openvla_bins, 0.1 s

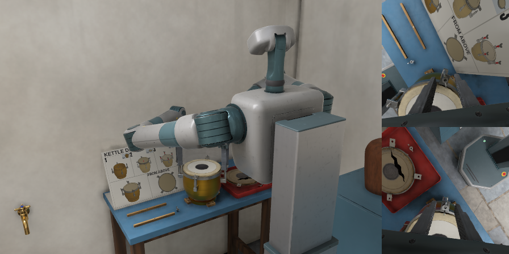R 172 192 1710, 3 94 33, -27 32 -91, 46. L -60 176 1780, 3 95 32, -18 -31 93, 46. Base. Camera 950, -3 -95 -33

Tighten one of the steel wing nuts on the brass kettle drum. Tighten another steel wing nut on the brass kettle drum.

128 128 128 128 128 128 93 128 128 128 128 128 128 93 128 128 128
